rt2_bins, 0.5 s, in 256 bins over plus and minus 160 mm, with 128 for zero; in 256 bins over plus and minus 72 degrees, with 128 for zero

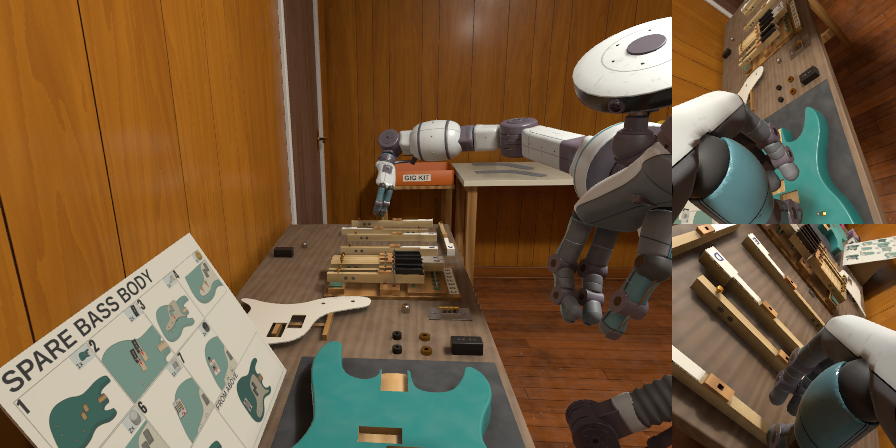R 726 -668 65, 28 2 -96, -7 100 0, 18, tips 21 39 153, 34 78 155, 9 78 155. L 382 499 264, 24 24 -94, -40 91 13, 20, tips 21 -38 153, 34 -78 154, 9 -78 155. Base. Camera 551 972 490, 19 -94 -28, -98 -19 -4

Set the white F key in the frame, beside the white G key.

0 129 128 102 128 128 128 215 128 128 128 128 128 128 128 128 128 128 128 128 128 128 128 212 128 128 128 128 128 128 128 128 128 128 128 128
